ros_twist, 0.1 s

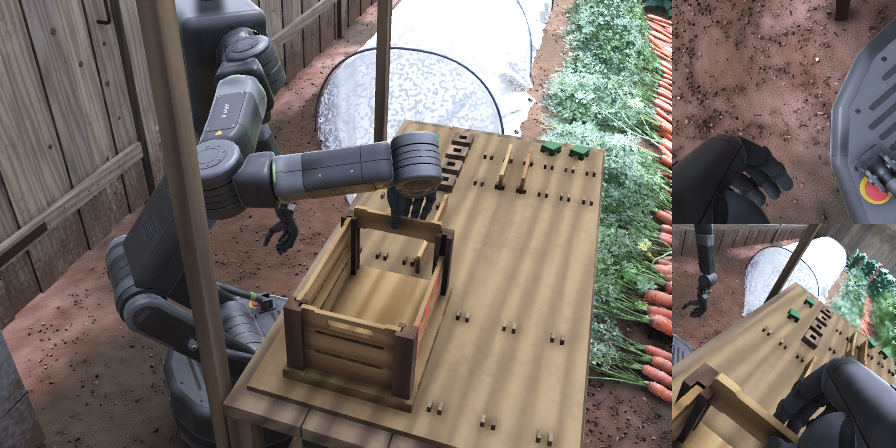R 145 -558 1026, -5 11 -99, 59 80 6, 4, tips 15 39 123, 21 58 125, 4 57 124, -12 55 121, -28 56 109. L 170 250 411, -65 5 -76, -76 8 65, 42, tips 15 -18 125, 21 -75 125, 4 -75 125, -12 -76 122, -27 -78 109. Base. Camera -329 -1367 1672, 33 75 -57, 91 -41 -1

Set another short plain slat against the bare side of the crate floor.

right_twist: {linear: {x: 0.002, y: 0.007, z: -0.143}, angular: {x: 0.00, y: 0.00, z: 0.00}}
right_gripper: {position: 0.000}
right_thumb: {thumb_x: 0.000, thumb_y: 0.000, thumb_z: 0.000}
right_index: {index_x: 0.000, index_y: 0.000, index_z: 0.000}
right_middle: {middle_x: 0.000, middle_y: 0.000, middle_z: 0.000}
right_ring: {ring_x: 0.000, ring_y: 0.000, ring_z: 0.000}
right_little: {little_x: 0.000, little_y: 0.000, little_z: 0.000}
left_twist: {linear: {x: 0.000, y: 0.000, z: 0.000}, angular: {x: 0.00, y: 0.00, z: 0.00}}
left_gripper: {position: 0.042}
left_thumb: {thumb_x: 0.000, thumb_y: 0.000, thumb_z: 0.000}
left_index: {index_x: 0.000, index_y: 0.000, index_z: 0.000}
left_middle: {middle_x: 0.000, middle_y: 0.000, middle_z: 0.000}
left_ring: {ring_x: 0.000, ring_y: 0.000, ring_z: 0.000}
left_little: {little_x: 0.000, little_y: 0.000, little_z: 0.000}
cmd_vel: {linear: {x: 0.000, y: 0.000}, angular: {z: 0.00}}
